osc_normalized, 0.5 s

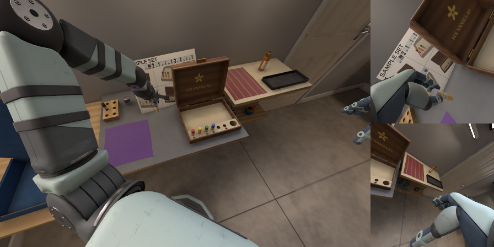R 458 -277 383, -1 0 -100, 100 0 -1, 81, tips 13 -10 103, 18 89 104, 3 90 105, -11 90 102. L 485 357 163, -1 0 -100, -89 -46 1, 11, tips 12 -26 105, 20 -48 106, 5 -50 105, -9 -35 47. Base. Head 24 55. Camera 120 30 650, 52 23 -82, 41 -91 0

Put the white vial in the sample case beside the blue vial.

[0.001, -0.004, -0.001, 0.000, 0.000, 0.000, -1.00, 0.000, 0.000, 0.000, 0.000, 0.000, 0.000, 0.000, 0.000, 0.000, 0.000, 0.000, 0.000, 0.147, -0.706, 0.000, 0.000, -0.002, -0.188, 1.00, 0.000, 0.000, 0.000, 0.000, 0.000, 0.000, 0.000, 0.000, 0.000, 0.000, 0.000, 0.000, 0.000, 0.000, 0.000, 0.000, 0.000]
